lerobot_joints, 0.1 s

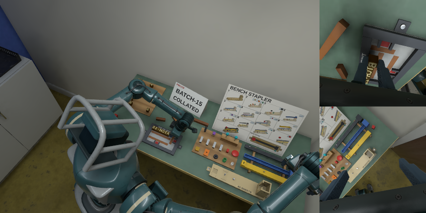R joints 125 55 -98 52 -89 102 -172, 530 -517 384, 29 -5 -96, -20 -98 -1, 110. L joints 90 7 -106 80 95 -94 5, 439 44 49, -14 31 -94, -92 -40 0, 21. Torso joints 353. Base. Camera -37 -395 1203, 38 45 -81, 76 -65 1
{"right_j1.pos": 125.0, "right_j2.pos": 55.0, "right_j3.pos": -97.6, "right_j4.pos": 52.5, "right_j5.pos": -89.4, "right_j6.pos": 102.1, "right_j7.pos": -172.3, "right_grip.pos": 100, "left_j1.pos": 90.5, "left_j2.pos": 7.1, "left_j3.pos": -106.2, "left_j4.pos": 79.8, "left_j5.pos": 95.4, "left_j6.pos": -94.0, "left_j7.pos": 5.5, "left_grip.pos": 19, "t1.pos": 352.6, "forward.pos": 0.0, "left.pos": 0.0, "turn_left.pos": 0.0}

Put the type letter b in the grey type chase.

{"right_j1.pos": 125.0, "right_j2.pos": 54.9, "right_j3.pos": -97.6, "right_j4.pos": 52.4, "right_j5.pos": -89.4, "right_j6.pos": 102.2, "right_j7.pos": -172.4, "right_grip.pos": 100, "left_j1.pos": 90.1, "left_j2.pos": 7.0, "left_j3.pos": -107.7, "left_j4.pos": 79.4, "left_j5.pos": 95.4, "left_j6.pos": -92.4, "left_j7.pos": 5.1, "left_grip.pos": 0, "t1.pos": 352.4, "forward.pos": -0.1, "left.pos": 0.2, "turn_left.pos": 0.0}
